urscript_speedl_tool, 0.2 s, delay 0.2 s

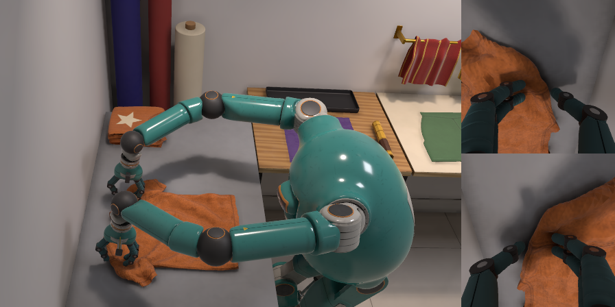R -245 1268 1234, -13 99 -1, 99 13 7, 42, tips 0 -29 146, 12 29 147, -12 29 147. L -230 1260 964, -14 99 -1, -99 -14 -5, 40, tips 0 29 145, 12 -28 146, -12 -28 146. Base. Camera 1290, 6 65 76, 100 -9 0

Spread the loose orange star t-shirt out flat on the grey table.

speedl(in_tool([0.002, -0.027, -0.063, 0.05, 0.01, 0.00]), a=5) # right
rq_move(173) # right
set_thumb([0.000, 0.000, 0.000]) # right
set_index([0.000, -0.009, 0.001]) # right
set_middle([0.000, -0.005, -0.001]) # right
speedl(in_tool([0.000, 0.027, -0.061, -0.05, 0.01, 0.00]), a=5) # left
rq_move(174) # left
set_thumb([0.000, 0.000, 0.000]) # left
set_index([0.000, 0.000, 0.000]) # left
set_middle([0.000, 0.000, 0.000]) # left
set_base([0.000, 0.000, 0.00])
